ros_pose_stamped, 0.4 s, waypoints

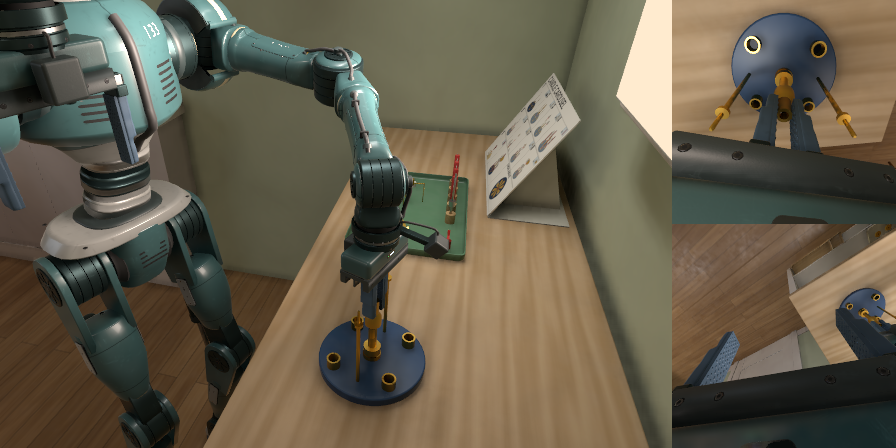R 362 -229 404, 0 0 -100, 0 100 0, 110. L 563 39 124, 0 0 -100, -3 -100 0, 15. Base. Camera 815 -423 598, -48 70 -53, 83 56 -1
right_pose: {position: {x: 0.3617, y: -0.2289, z: 0.4041}, orientation: {x: 0.000, y: 1.000, z: 0.000, w: 0.000}}
right_gripper: {position: 0.1100}
left_pose: {position: {x: 0.5630, y: 0.0386, z: 0.1241}, orientation: {x: 1.000, y: -0.013, z: 0.001, w: 0.000}}
left_gripper: {position: 0.0148}
base: {forward: 0.0000, left: 0.0000, turn_left: 0.000}

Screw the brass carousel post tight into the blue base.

right_pose: {position: {x: 0.3617, y: -0.2288, z: 0.4042}, orientation: {x: 0.000, y: 1.000, z: 0.000, w: 0.000}}
left_pose: {position: {x: 0.5631, y: 0.0386, z: 0.1251}, orientation: {x: 0.980, y: -0.198, z: 0.001, w: 0.001}}
left_gripper: {position: 0.0262}
base: {forward: 0.0000, left: -0.0001, turn_left: 0.000}
